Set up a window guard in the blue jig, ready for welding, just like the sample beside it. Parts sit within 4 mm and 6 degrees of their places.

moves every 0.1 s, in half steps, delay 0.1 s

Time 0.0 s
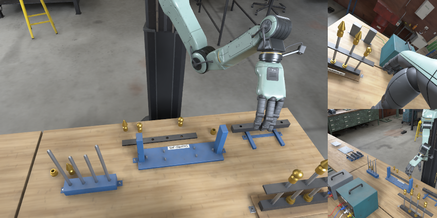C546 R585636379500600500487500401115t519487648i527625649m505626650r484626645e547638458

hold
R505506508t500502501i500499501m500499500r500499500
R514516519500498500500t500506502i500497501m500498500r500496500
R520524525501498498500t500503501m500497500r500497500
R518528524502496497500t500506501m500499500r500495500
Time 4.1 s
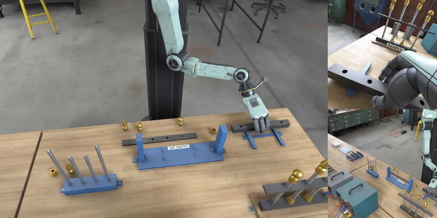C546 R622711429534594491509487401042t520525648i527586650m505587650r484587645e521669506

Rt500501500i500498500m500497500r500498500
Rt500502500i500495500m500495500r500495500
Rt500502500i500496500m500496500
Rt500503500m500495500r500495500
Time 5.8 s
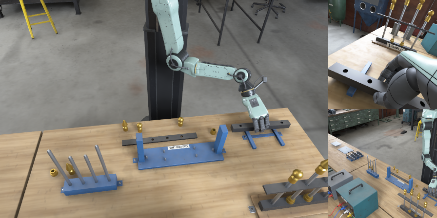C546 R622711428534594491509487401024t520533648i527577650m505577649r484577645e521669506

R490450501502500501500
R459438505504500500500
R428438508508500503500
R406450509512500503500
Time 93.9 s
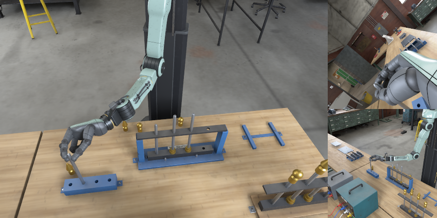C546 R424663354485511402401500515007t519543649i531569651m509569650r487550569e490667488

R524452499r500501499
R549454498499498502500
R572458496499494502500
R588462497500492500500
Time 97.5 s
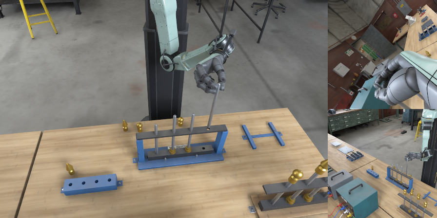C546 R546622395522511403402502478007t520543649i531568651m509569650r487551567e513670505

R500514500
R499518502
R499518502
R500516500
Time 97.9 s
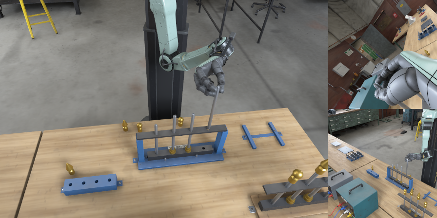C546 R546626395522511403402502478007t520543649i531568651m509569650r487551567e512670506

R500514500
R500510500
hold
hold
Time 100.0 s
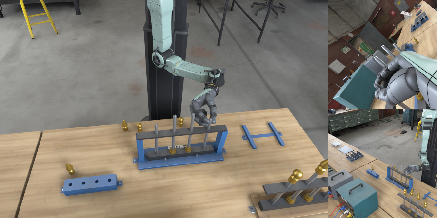C546 R546667395522512403402502478007t520543649i531568651m509569650r487551567e501672516

R500500500
hold
Rt502508498i499496499m499496498
Rt501503499i500499499m500499499
Rt500499500i500501500m500501500
hold
Rt500499500i500501500m500501500
Rt500499500i500501500m500501500
Rt500497500i500503500m500503500
Rt500494500i500507500m500506500r500499503
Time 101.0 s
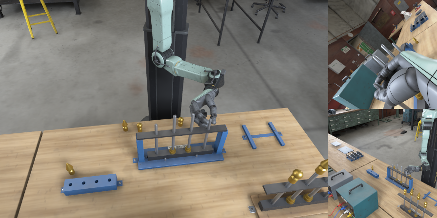C546 R546667395522512403402502478011t520540649i532570651m509571650r487551567e501672516

Rr500497507
Rt500497500i499504500r500497508
Rr500498508
Rr500500506
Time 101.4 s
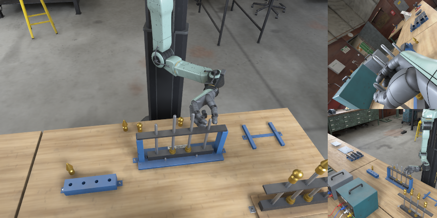C546 R546667395522512403402502478022t519535649i531577651m509577650r487548573e501672516

Ri500500499
hold
hold
hold
R496498521
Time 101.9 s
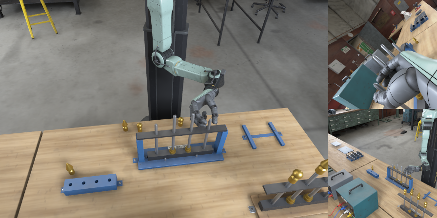C546 R546667395522512403402502478023t520535649i531577650m509577650r487548579e501672516

R489496543502500501500i500501500
R485496552512498508500
R484500551521498516500t500499499m499501499
R484508544526496519500i500501500m499502499
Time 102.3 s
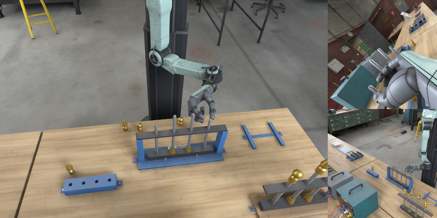C546 R544666404522519404403500477023t520535649i531578650m509577650r487548579e495671522

R483514537528496520500m500501500
R483520534528496520500t500498500i500502500m500502500
R481524533529496518500t500497500i500502500m500502500
R478528534529498518500m500502500
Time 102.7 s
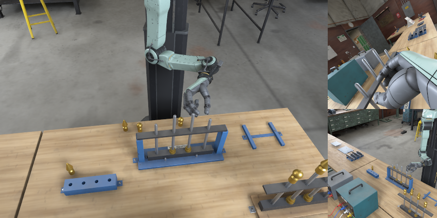C546 R540670412521539410404491474025t520534648i531578650m508579650r487548579e491671525

R477532533529498521500i500502500m500502500
R478532534529496521500t500499500
R480532535528496520500t500498500i500502500m500502500
R482534536528496520500
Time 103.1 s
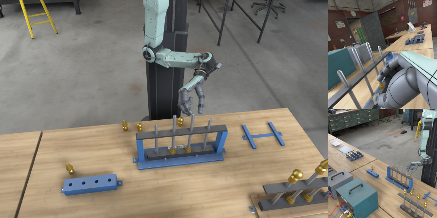C546 R535678420515560422407483469030t519531648i531581650m508581650r487548579e487670527

R481536537528496520500t500498500i500502500m500502500
R482536539528496520500t500498500m500502500
R482536539526496522500t500498500i500502500m500502500
R484536535528496523500i500502500m500502500
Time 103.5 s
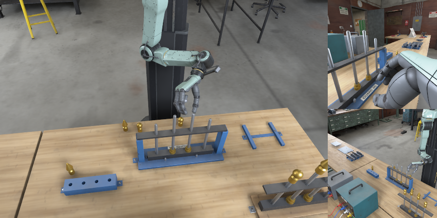C546 R530687430505579438412475460035t519529648i531583650m508583650r487548579e483670529

R487534532526496522500t500498500i500502500m500502500
R489532528526498519500
R489532524524498518500
R491532513516498513500
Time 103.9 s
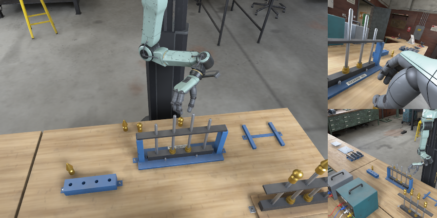C546 R527694437495588453417470454039t519527648i531585650m508585650r487548579e483670529

R493528503510498506500
R496518500
R498506499502500501500
hold
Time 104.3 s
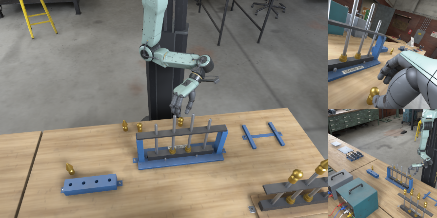C546 R525700439489591461419469450039t519527648i531585650m508586650r487548579e483670529

hold
R499512494
R497526491
R495530490
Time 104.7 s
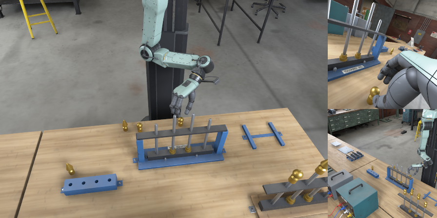C546 R525702439489591461419469450039t519527648i531585650m508586650r487548579e484670529

R498526489t500501500i500499500m500499500
R497520491t501500500
R497514493t501504500m500498500
R499508497t500500501m500499500
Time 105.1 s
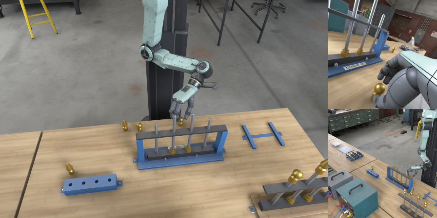C546 R524707436489591461419469450038t519527648i531585650m508585650r487548579e484670529

Rt500499500m500501500
Rt500503500i500498500m500498500r500500499
Rt500502500i500500501m500499500r500500501
Rt500504500i500497500m500495500
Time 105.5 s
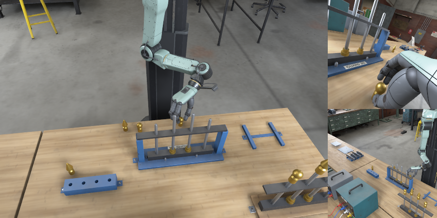C546 R524708436489591461419469450034t520530648i531583650m508583650r487548579e484670529

Rt500504500i500495500m500495500r500500501
Rt500504500i500494500
Rt500504500i500495500m500495500
Rt500504500i500495500m500495500
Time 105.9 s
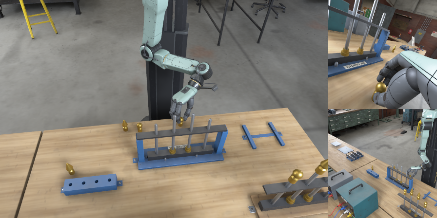C546 R524708436489591461419469450026t520533649i531579650m508578650r487548580e484670529

Rt500504500i500494500m500495500
Rt500499500i500495500m500501500
Rt500503499i500499499m500499499
Rt500509498i499498499m500497499r500500497
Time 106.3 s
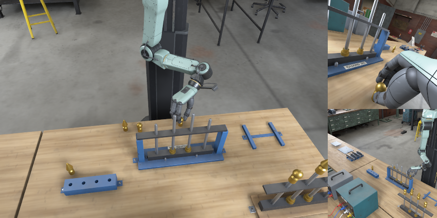C546 R524708436489591461419469450023t520533649i531574650m508576650r487548580e484670529

Rt501511497i499497498m500495498r500500496
hold
Ri499495499m500495498r500500496
hold
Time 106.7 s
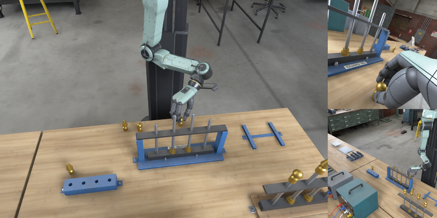C546 R524709436489591461419469450020t520536648i531575650m508576650r487548576e484670529

Rr500500497
Rr500501497
hold
R500496500t500510498r500501497
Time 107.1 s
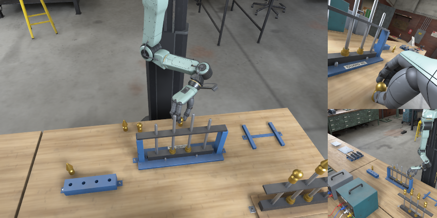C546 R524709436489591461419469450020t520535648i531575650m508576650r487549572e484670529

R500476500
R500452500500498500500r500501497
R502428494500492500500
R505410489500486500500t501511497m499494498r500501498
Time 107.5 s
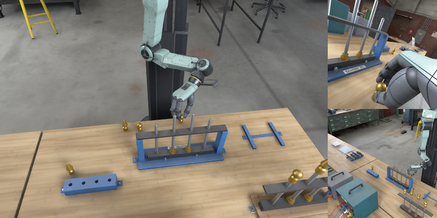C546 R524701436490591461420469449020t519535649i531574650m508576650r487550569e484670529

R511402479500484500500t502512497i499495498r500501499
R516404468500484500500t502513497i499494498
R520408458497482501500m500494498
R524412451497482501500t501513497
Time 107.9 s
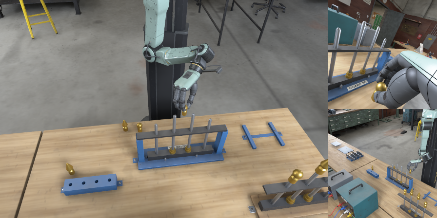C546 R528678429496592460428469438020t520536649i530574650m508575650r487551568e490671526

R527418446500484500500
R530420443500484500500
R532424440498484499500
R534428436497484501500
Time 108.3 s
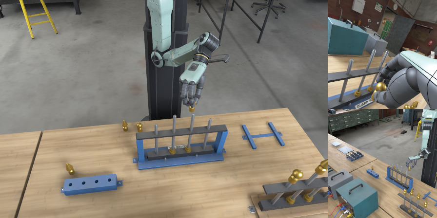C546 R533662418500592460436470430020t520536649i531574650m508575650r487551568e501672517

R534430432497484501500
R535436430498484499500
R537446428498482499500
R534460432498480499500
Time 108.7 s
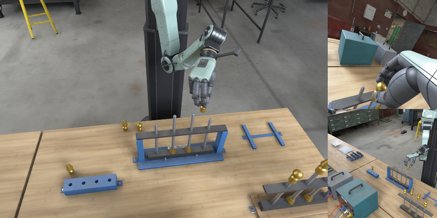C546 R543646401506592460446469421020t520536649i531574650m508575650r487551568e517668496

R523488453498486499500
R512512477498492499500
R506516494
hold
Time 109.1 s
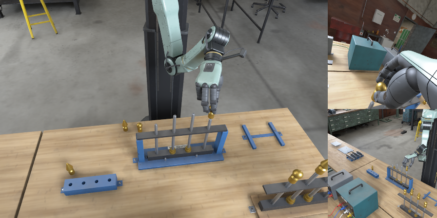C546 R546646394509591461452469418020t520536649i531574650m508575650r487551568e518666492

hold
R500500500
R500500500500498500500
R502504501502498504500
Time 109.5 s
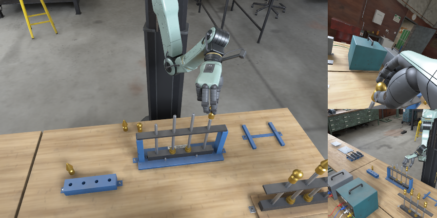C546 R547646394509591460452469418020t520536649i531574650m508575650r487551568e518667492

R502510501503500507500
R503514499
R502514501501500503500
R502516501502500501500
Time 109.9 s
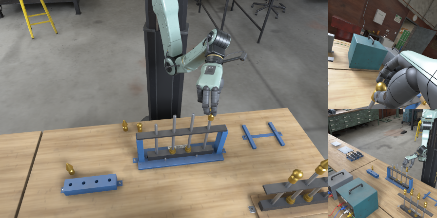C546 R547649394506592462454469417020t520536649i531574650m508575650r487551568e518667492

R500518500
R499518502
R499516502
R500510500
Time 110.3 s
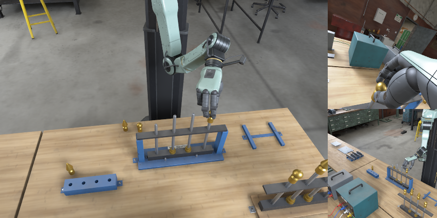C546 R547653394506592462454469417020t520536649i531574650m508575650r487551568e516667494

hold
hold
Rt500509498i500496499m500495499
Rt500503499i500499499m500498499
Rt500499500i500501500m500501500
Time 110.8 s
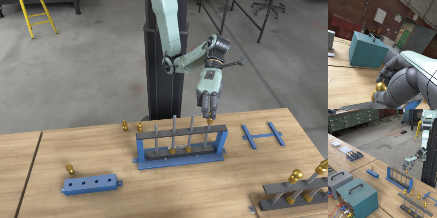C546 R547654394506592462454469417020t520536649i531574650m508575650r487551568e516668495

hold
Ri500501500m500501500
Rt500499500i500501500m500501500
Rt500497500i500503500m500503500
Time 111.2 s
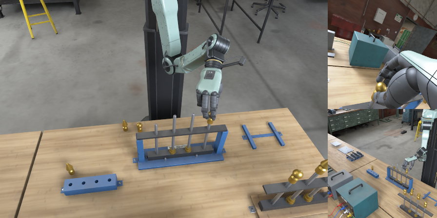C546 R547654394506592462454469417023t520534649i531576650m508577650r487551568e516668495

Rt500494500i499507500m500507500r500499503
Rt500496500i500506500m500505500r500498507
Rr500497508
Rr500498508
